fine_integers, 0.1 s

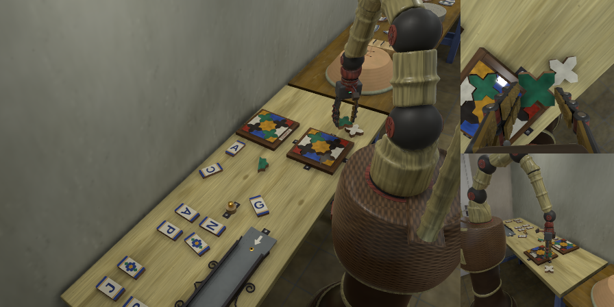R 197 -508 942, -1 0 -100, -91 -41 0, 58. Base. Camera 208 858 1963, 26 -70 -67, -96 -28 -8
19747,-50845,94167,26331,-17081,-68,5800,0,0,0

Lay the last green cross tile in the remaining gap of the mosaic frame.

21581,-44724,94096,26400,-17121,-106,5243,-8,-13,1
